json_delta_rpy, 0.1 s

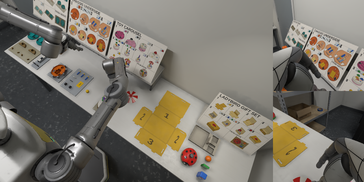R 645 -81 941, 34 -37 -86, -90 -39 -19, 19, tips 14 26 134, 17 76 136, 7 47 80, -11 43 71. L 602 202 1263, 55 -27 -79, -44 -90 0, 15, tips 15 -29 134, 16 -73 135, 7 -47 80, -11 -43 71. Base. Camera 201 -449 2015, 41 24 -88, 57 -82 4

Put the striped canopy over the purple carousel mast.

{"right": {"position": {"x": 2.4, "y": -1.4, "z": -4.0}, "rotation": {"roll": -1.3, "pitch": 0.1, "yaw": 3.6}}}
